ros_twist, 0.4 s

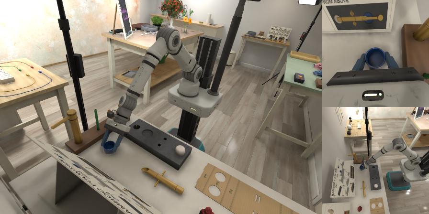R 774 -33 25, 68 11 -73, 16 -99 0, 57. Base. Camera 1109 433 647, -70 -44 -56, -58 81 10

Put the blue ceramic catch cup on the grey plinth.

twist: {linear: {x: -0.010, y: 0.004, z: 0.047}, angular: {x: 0.00, y: 0.00, z: 0.02}}
gripper: {position: 0.046}
cmd_vel: {linear: {x: 0.000, y: 0.000}, angular: {z: 0.000}}
